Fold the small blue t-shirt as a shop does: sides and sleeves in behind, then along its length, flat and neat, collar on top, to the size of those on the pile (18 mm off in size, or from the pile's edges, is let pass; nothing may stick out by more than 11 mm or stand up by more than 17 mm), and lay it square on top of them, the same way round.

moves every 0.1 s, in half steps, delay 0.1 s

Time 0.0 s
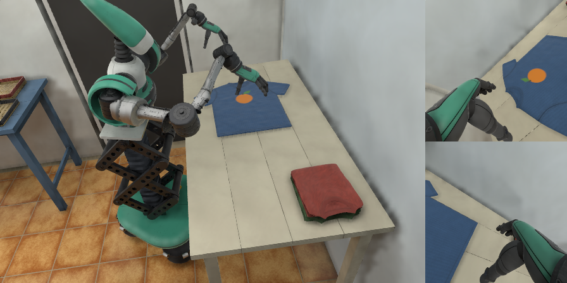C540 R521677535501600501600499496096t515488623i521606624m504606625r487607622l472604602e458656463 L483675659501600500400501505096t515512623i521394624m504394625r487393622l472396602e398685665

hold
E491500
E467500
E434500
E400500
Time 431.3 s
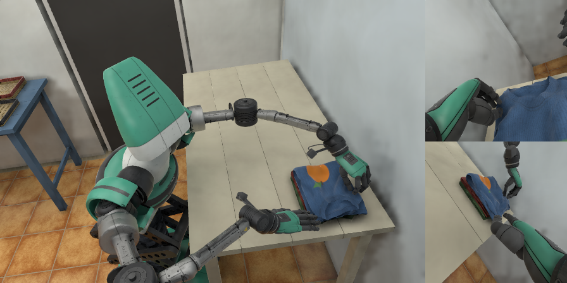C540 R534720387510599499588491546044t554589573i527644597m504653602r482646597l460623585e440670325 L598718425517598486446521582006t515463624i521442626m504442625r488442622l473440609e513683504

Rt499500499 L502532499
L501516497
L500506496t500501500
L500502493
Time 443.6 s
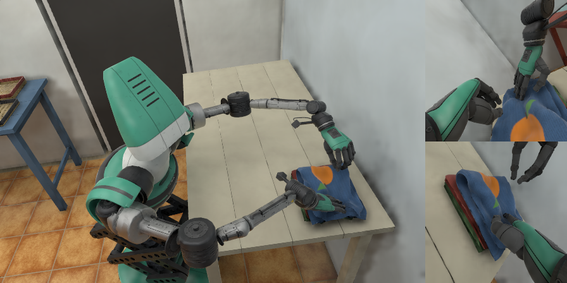C540 R562730409497600492587507549045t554589573i527644597m504654602r482646597l460623585e472673355 L586703443515593467468536588006t515463625i521443626m504442625r488442622l473441609e507686525

Rt501500501 L477502551487514498500e478516537
Rt502500501 L477504551487514498500
L480502552488514500500
Rt499500499 L479504550490514499500
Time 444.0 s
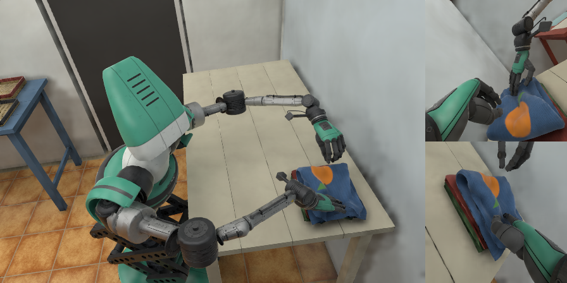C540 R562730409497600492587507549045t555589574i527644597m504654602r482646597l460623585e472673355 L581704454512589457478545587006t515463625i521442626m504442625r488442622l473441609e501690535

L480502547490514499500
L482504544491512501500
L487504536491510501500
Rt501500501 L490504525
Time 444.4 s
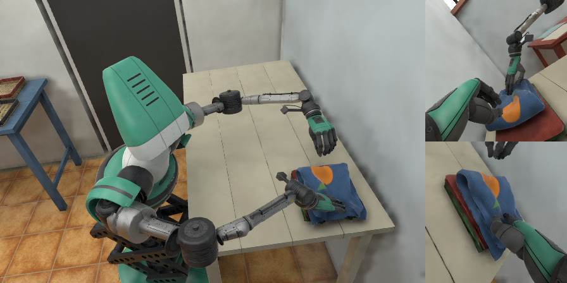C540 R562730409497600492587507549045t554589573i527644597m504654602r482646597l460623585e472673355 L577704463509586451486550585006t515463625i521442626m504442625r488442622l473441609e498692539

Rt502500501 L493502516497504499500
hold
Rt499500499
hold
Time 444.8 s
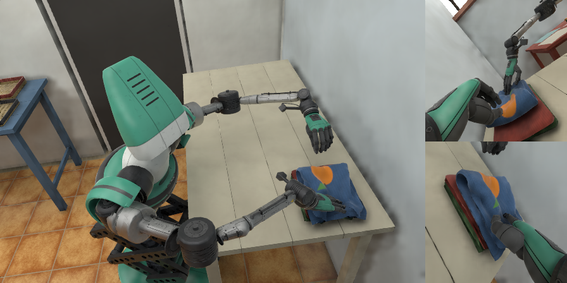C540 R562730409497600492587507549045t555589573i527644597m504654602r482646597l460623585e472673355 L576705466507585448489553584006t515463625i521442626m504442625r488442622l473441609e496693540

Rt499500500 L500498500
hold
Rt501500501
Rt502500501
hold
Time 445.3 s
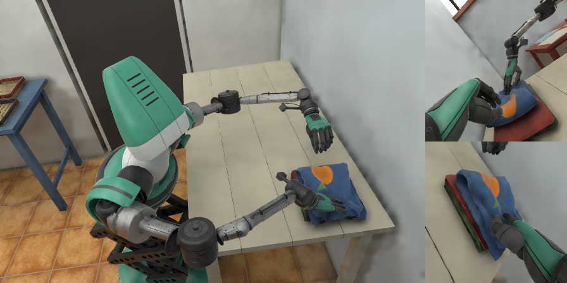C540 R562730409497600492587507549045t555589573i527644597m504654602r482646597l460623585e472673355 L576704466507585448489553584006t515463625i521442626m504442625r488442622l473441609e497692540

Rt499500499
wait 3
Rt501500501
Rt502500501 Le500488504
Le500478507
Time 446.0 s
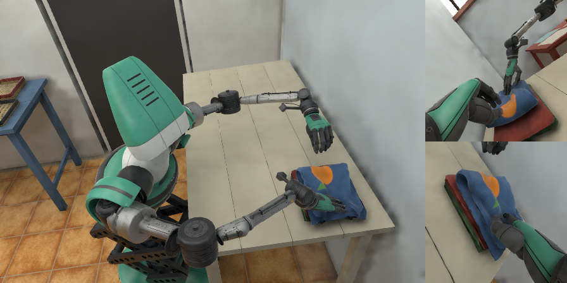C540 R562730409497600492587507549045t555589573i527644597m504654602r482646597l460623585e472673355 L576705466507585448489553584006t515463625i521442626m504442625r488442622l473441609e497692540

Rt499500499 Le498472508
Le499472505
Le499468505
Le499468505
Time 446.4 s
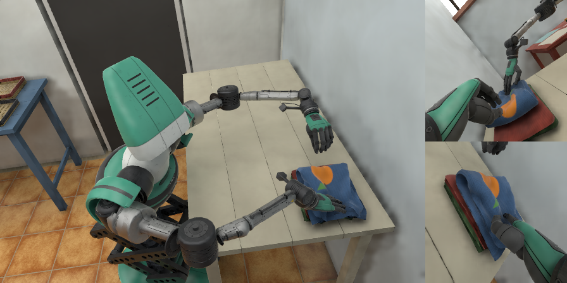C540 R562730409497600492587507549045t554589573i527644597m504654602r482646597l460623585e472673355 L576704466507585448489553584006t515463625i521442626m504442625r488442622l473441609e496687541

Rt501500501 Le498470504
Rt502500502 Le501470502
Le500470500
Rt499500499 Le502474499
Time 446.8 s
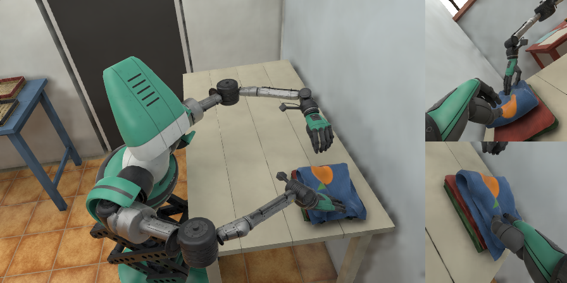C540 R562730409497600492587507549045t556589574i527644597m504654602r482646597l460623585e472673355 L576705466507585448489553584006t515463625i521442626m504442625r488442622l473441609e496681542

Le499468498
L498502501
hold
Rt501500501
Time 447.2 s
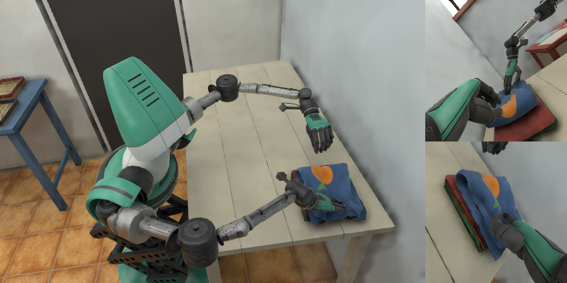C540 R562730409497600492587507549045t554589572i527644597m504654602r482646597l460623585e472673355 L576705466507585448489553584006t515463625i521442626m504442625r488442622l473440609e496675542

Rt502500502
Rt502500501
Rt499500499 L500498500
hold
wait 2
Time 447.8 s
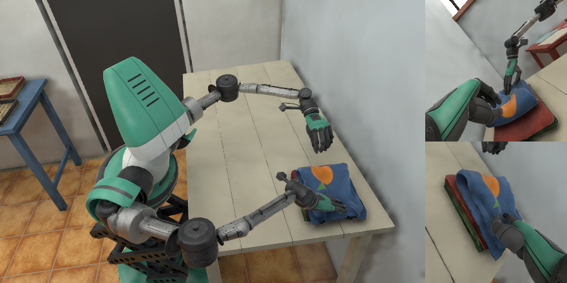C540 R562730409497600492587507549044t554589573i527644597m504654602r482646597l460623585e472673355 L576705466507585448489553584006t515463625i521442626m504442625r488442622l473441609e496676542

Rt501500501
Rt502500501
L500500500t500502500i500498500m500498500r500498500l500498500
Rt499500499 L500504500497500499500t500508500i500493500m500493500r500493500l500492500
L500508500495500499500t500513500i500487500m500488500r500489500l500488500
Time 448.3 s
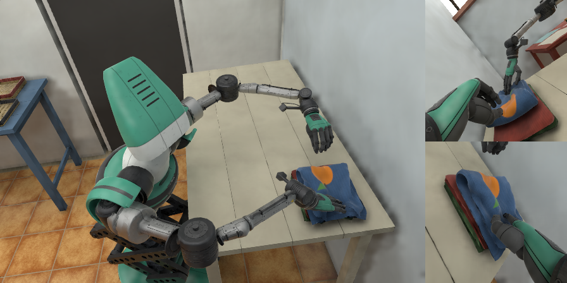C540 R562730409497600492587507549045t556589573i527644597m504654602r482646597l460623585e472673355 L576705466507585448489553584008t515464625i521441626m504441625r488441622l473439609e496676542

R500502500 L502514499491500501500t500512500m500489500r500489500
L503520501488502500500l500493500
Rt501500501 L504524500487502498500
R500502500t502500502 L504524500487500498500
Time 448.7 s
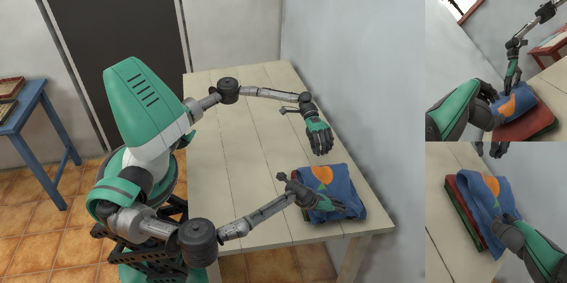C540 R562730409497600492587507549044t554589572i527644597m504654602r482646597l460623585e472673355 L576708466507581442490559580033t514477625i521429626m504429625r488429622l473427609e496679542

L502522499487500498500
R497502499t499500499 L503522501487500498500
R497504499 L503522501487502498500
R500504500t498499499 L504524500487502498500
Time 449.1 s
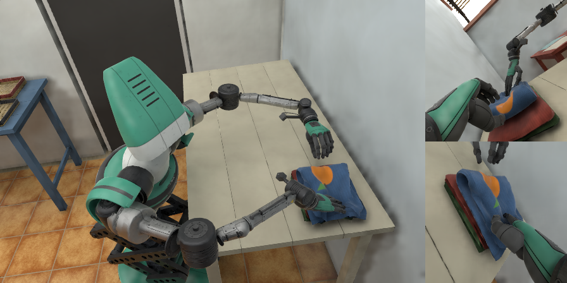C540 R562731409497600492587506549044t555589573i527644597m504654601r482646597l460623585e472673355 L577712466508575435491566575033t514477625i521429626m504429625r488428622l473426609e496687542

L503524498487500498500
R500502500t501500501 L502522499487500498500
Rt502500501 L501516502489500497500
L503512501493500500500
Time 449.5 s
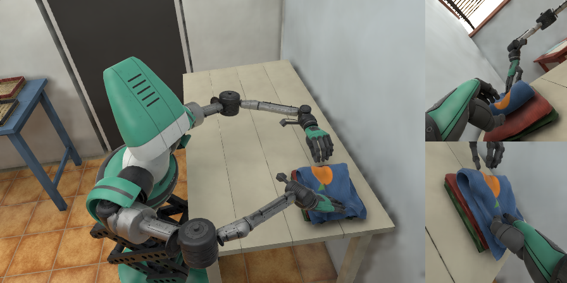C540 R562731409497600492587506549045t555589573i527644597m504654601r482646597l460623585e472674355 L578717466508569428492572569033t514477625i521429626m504429625r488428622l473426609e496694540

Rt499500499
Rt498500499
hold
hold
Rt501500501 L498502497
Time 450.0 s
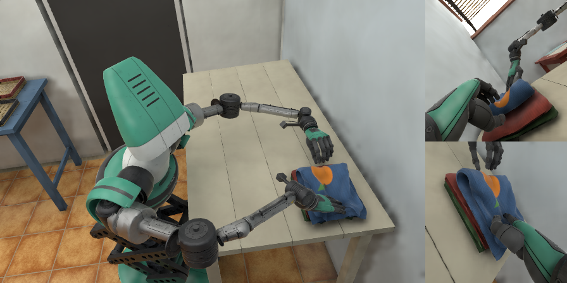C540 R562731409497600492587506549045t554589573i527644597m504654601r482646597l460623585e472674355 L578718466508567427492574567033t514477625i521429626m504429625r488428622l473426609e496697539

Rt502500501 L500506493e500516493
L500510488
Rt499500499 L501512486
L502510485499500498500
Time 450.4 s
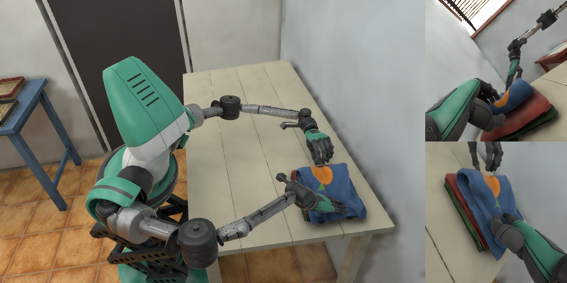C540 R562731409497600492587506549045t556589574i527644597m504654601r482646597l460623585e472674355 L578719464508568427492574567033t514477625i521429626m504429625r488428622l473426609e496699538

L502508485e503516489
L501506483e503516489
Rt501500501 L501506483e504514491
Rt502500502 L501504486e505510492
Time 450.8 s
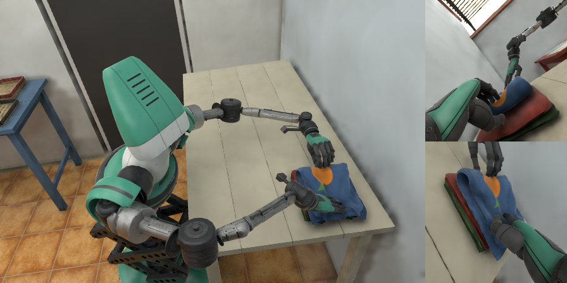C540 R562731409497600492587506549045t554589572i527644597m504654601r482646597l460623585e472673355 L579721461509567426492574567033t514477625i521429626m504429625r488428622l473426609e497701536

Rt502500501 L500504488e503510493
Rt499500499m500499501
Rt498500499 L499500498
hold
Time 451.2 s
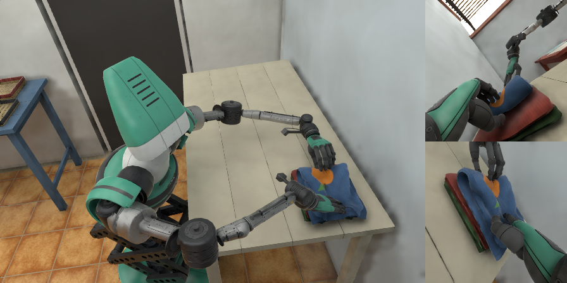C540 R562731409497600492587506549045t555589573i527644597m504654601r482646597l460623585e472674355 L579722459509567426492574567033t514477625i521429626m504429625r488428622l473426609e497703535

hold
Rt501500501 L500500500t501495500i500503500m500503500r500503500l500503500
Rt502500501 L500502500t501493500i500506500m500505500r500506500l500505500
Lm500505500l500505500e499512494
Rt499500499 L499504498t500494500i500506500m500505500r500506500l500505500
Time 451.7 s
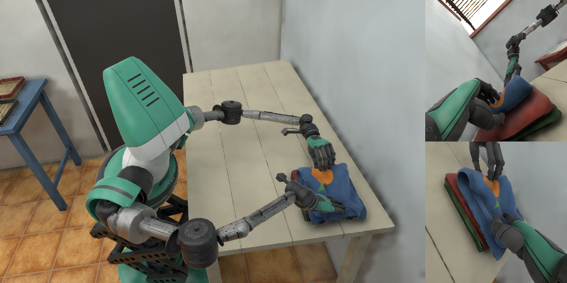C540 R562731409497600492587506549045t555589574i527644597m504654601r482646597l460623585e472674355 L579722459509567426492574567027t515474625i521432626m504432625r488431622l473429609e497703535

L499504498t500495500i500506500m500505500r500506500l500505500
L500504500t500495500i500506500m500505500r500506500l500505500
L500502500t500495500i500506500m500505500r500506500l500505500e500512496
Rt501500501 L500502500t500495500i500506500m500505500r500506500l500505500e499514494
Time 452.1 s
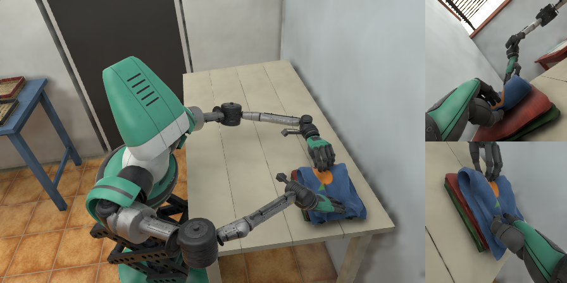C540 R562731409497600492587506549045t554589573i527644597m504654601r482646597l460623585e472674355 L579723459509567426492574567014t515467625i521439626m504438625r488439622l472435609e497705534

Rt502500501 Lt500494500i500507500m500505500r500506500l500505500
Lt500494499i500508499m500505500r500506499l500505500
Rt499500499 Lt500493499i500509498m500505500r500506499l500505500
Lt500492499i500510497m500506499r500506499l500505500
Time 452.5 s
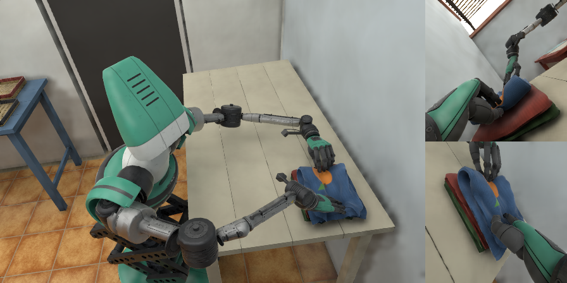C540 R562731409497600492587506549045t555589574i527644597m504654601r482646597l460623585e472674355 L579723459509567426492574567005t515464625i521444627m504444626r488445622l472442609e497707533

Lt500496499i500505499m500506500r500505500l500505500
Lm500506500r500505500l500505500
Rt501500501 Lt500493498i499505498l500505500
Rt502500502 Lt501484496i499509497m501504497
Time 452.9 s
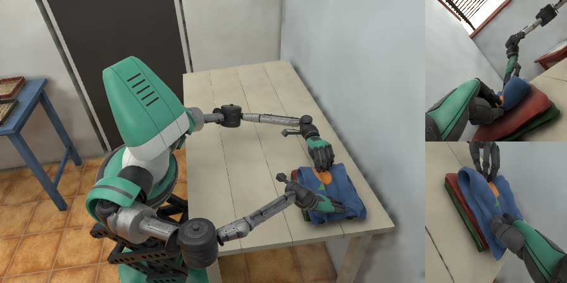C540 R562731409497600492587506549045t554589572i527644597m504654601r482646597l460623585e472674355 L579723459509567426492574567003t515465626i522446627m503449627r487451622l472449609e497707533

Rt502500501 Lt502476492i498513495m501505496
Rt499500499 Lt502471489i498516494m501507496
Lm501507496
hold
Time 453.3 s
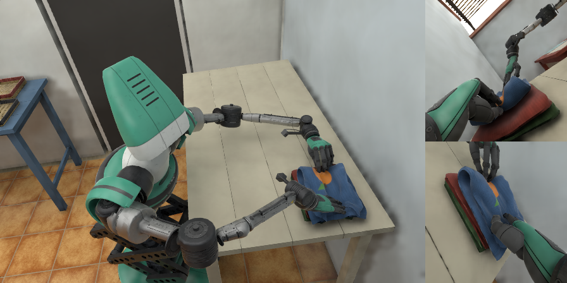C540 R562731409497600492587506549045t555589574i527644597m504654601r482646597l460623585e472674355 L579723459509567426493574567000t515462626i521446627m503448626r487452622l472451609e497707533

Lt503473489m501508496
Rt501500501
Rt502500501
hold
Rt499500499
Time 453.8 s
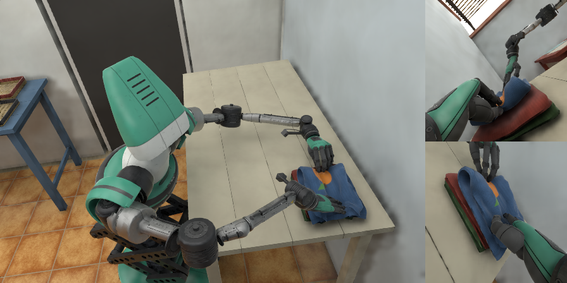C540 R562731409497600492587506549045t555589573i527644597m504654601r482646597l460623585e472674355 L579723459509567426492574567000t515462626i522447626m504448626r487452622l472451609e497707533

hold
Rt499500500
hold
Rt501500501
Rt502500501
hold
Rt499500499
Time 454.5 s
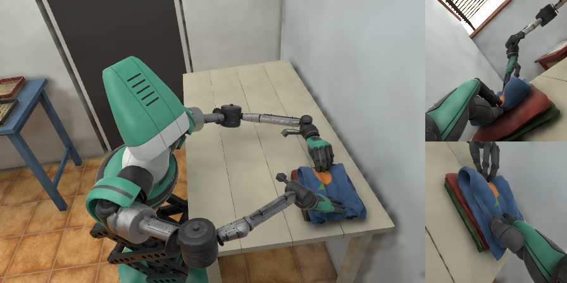C540 R562731409497600492587506549045t554589573i527644597m504654601r482646597l460623585e472674355 L579723459509567426492574567000t515462626i522447626m504448626r487452622l472451609e497707533

hold
hold
hold
Rt501500501
Rt502500501
hold
Rt499500499
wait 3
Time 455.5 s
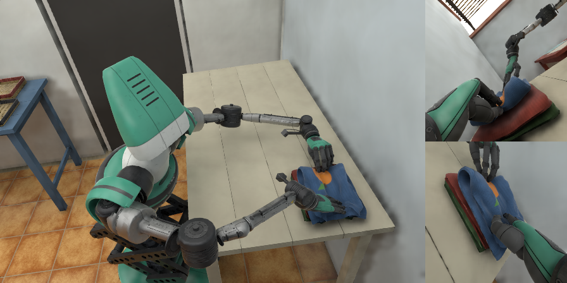C540 R562731409497600492587506549045t554589572i527644597m504654601r482646597l460623585e472674355 L579723459509567426492574567000t515462626i522447626m504448626r487452622l472451609e497707533

Rt501500501
Rt502500502
hold
Rt499500499
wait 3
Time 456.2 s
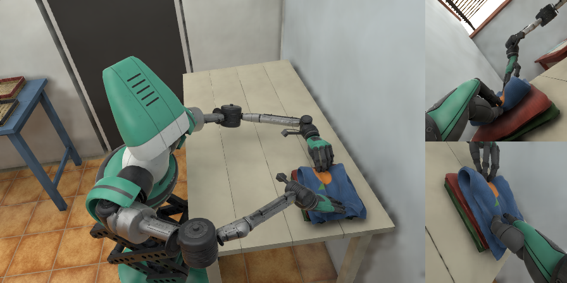C540 R562731409497600492587506549045t554589573i527644597m504654601r482646597l460623585e472674355 L579723459509567426492574567000t515462626i522447626m504448626r487452622l472451609e497707533

Rt501500501
Rt502500502
hold
Rt499500499
hold
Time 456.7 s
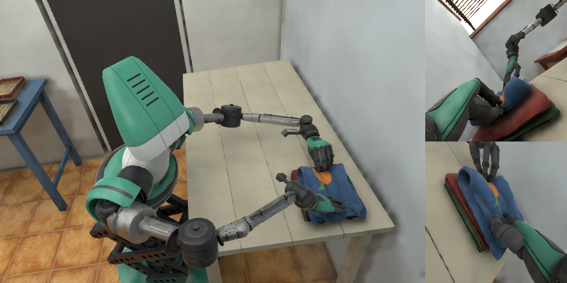C540 R562731409497600492587506549045t555589573i527644597m504654601r482646597l460623585e472674355 L579723459509567426492574567000t515462626i522447626m504448626r487452622l472451609e497707533

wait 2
Rt501500501
Rt502500501
hold
Rt499500499
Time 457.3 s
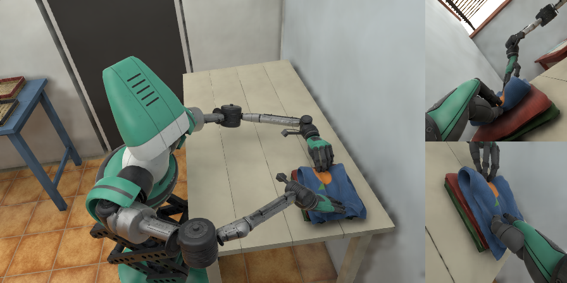C540 R562731409497600492587506549045t555589573i527644597m504654601r482646597l460623585e472674355 L579723459509567426492574567000t515462626i522447626m504448626r487452622l472451609e497707533

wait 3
Rt501500501
Rt502500502
hold
Rt499500499
hold
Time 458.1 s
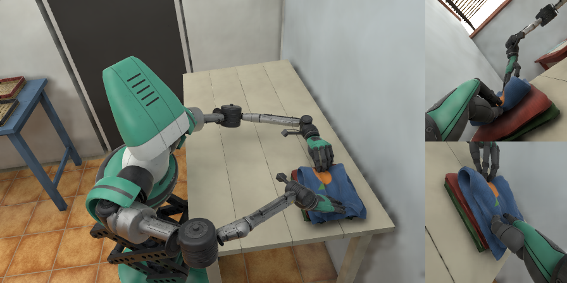C540 R562731409497600492587506549045t555589573i527644597m504654601r482646597l460623585e472674355 L579723459509567426492574567000t515462626i522447626m504448626r487452622l472451609e497707533

Rt498499499
hold
Rt501500501
Rt502500501
hold
Rt499500499
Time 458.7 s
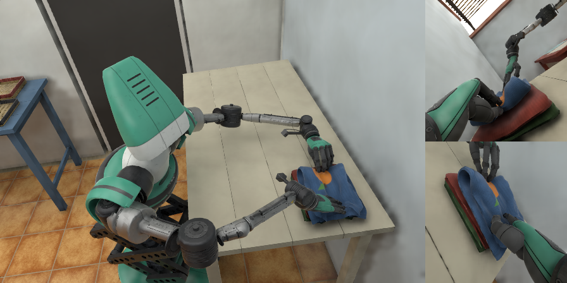C540 R562731409497600492587506549045t554589573i527644597m504654601r482646597l460623585e472674355 L579723459509567426492574567000t515462626i522447626m504448626r487452622l472451609e497707533

Rt498500499
hold
hold
Rt501500501
Rt502500501
hold
Rt499500499
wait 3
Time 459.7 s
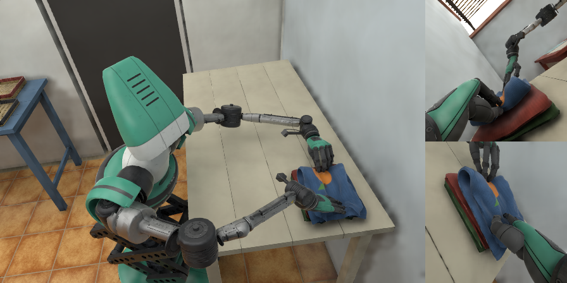C540 R562731409497600492587506549045t554589572i527644597m504654601r482646597l460623585e472674355 L579723459509567426492574567000t515462626i522447626m504448626r487452622l472451609e497707533

Rt501500501
Rt502500502
Rt502500501
Rt499500499
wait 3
Rt501500501
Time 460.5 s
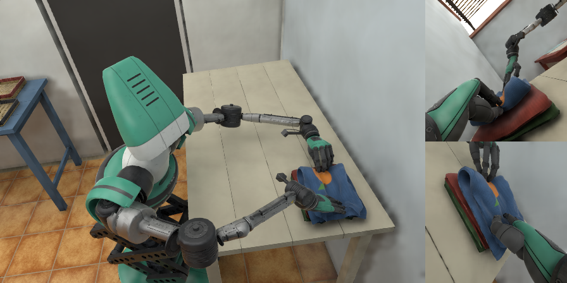C540 R562731409497600492587506549045t554589572i527644597m504654601r482646597l460623585e472674355 L579723459509567426492574567000t515462626i522447626m504448626r487452622l472451609e497707533

Rt502500502
Rt502500501
Rt499500499
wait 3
R500494500t501500501
R500486500t502500501
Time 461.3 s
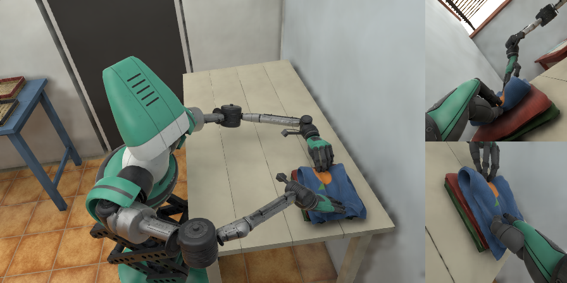C540 R562731409497600492587506549045t554589573i527644597m504654601r482646597l460623585e472674355 L579723459509567426492574567000t515462626i522447626m504448626r487452622l472451609e497707533

R500474500
R500466500t499500499
R500464500t498500499
R498468501
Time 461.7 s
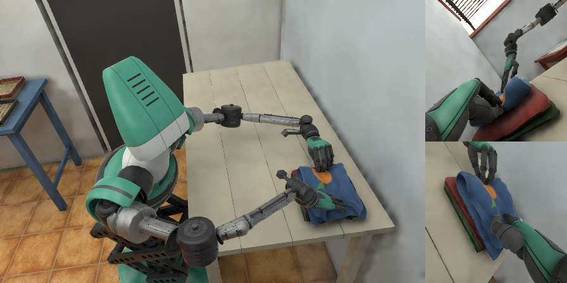C540 R562727409497600492587507549045t555589573i527644597m504653602r482646597l460623585e471672355 L579723459509567426492574567000t515462626i522447626m504448626r487453622l472451609e497707533

R495474496501502497500 L497500502
R492480491503502493500t501500501e489484481 L496500505501500502500
R488482484505502492500t502500502 L496498509503500501500e496506505
R482484478505502492500t502500501 L494498513504500500500e496508505
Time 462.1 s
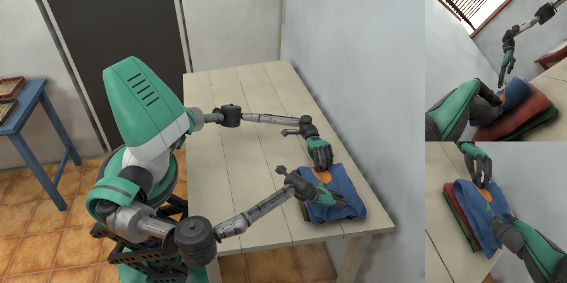C540 R561721408499600493587504549045t554589573i527644597m504653602r482646597l460623585e470669353 L579723459509567427492574567000t515462626i522447626m504448626r487453622l472451609e497707534

R476484468505502492500t499500499 L492498514504500500500e494504506
R470488462503502493500 L493496516504500500500e494502506
R466490455503502493500 L494498513504500502500e494502506
R463492450504502495500 L494498513504500502500e495502508
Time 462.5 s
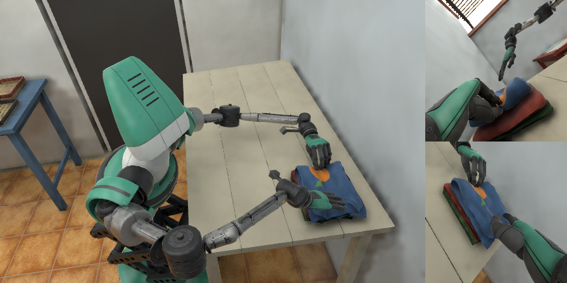C540 R556718401505600496588497547045t554589573i527644597m504653602r482646597l460623585e461667342 L577723462509570429492572569000t515462626i522447626m504448626r487453622l472451609e495708535

R463494447504500495500t501500501 L495498515503500501500
R464496449504500495500t502500501 L495498515504500500500
R470498462502502496500 L494498513
R480498475502502496500t499500499 L496498509
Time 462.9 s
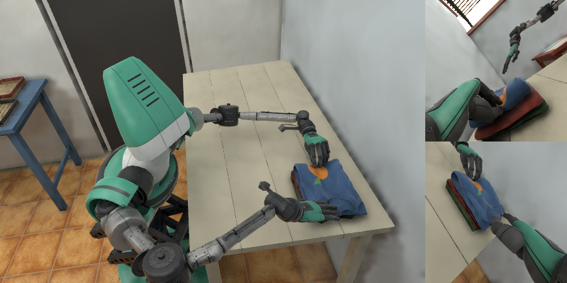C540 R550717391509600499588493547045t555589573i527644597m504653602r482646597l460623585e453668334 L577723465508571430492570571000t515462626i522447626m504448626r487453622l472451609e494708537

R490498487
Rt499500500
hold
Rt501500501 L498498501
